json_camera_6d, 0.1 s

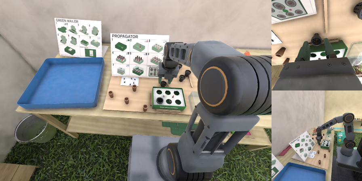R 161 -58 640, 0 59 81, 100 6 -4, 43. Base. Camera 553, 0 -59 -81
{"arm": {"position": [0.161, -0.058, 0.640], "rotation": [0.069, -0.806, 0.588, 0.998, 0.056, -0.040], "gripper": 0.043}, "base": [0.000, 0.000, 0.000]}

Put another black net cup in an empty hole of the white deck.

{"arm": {"position": [0.161, -0.049, 0.650], "rotation": [0.069, -0.807, 0.587, 0.998, 0.057, -0.039], "gripper": 0.042}, "base": [0.000, 0.000, 0.000]}
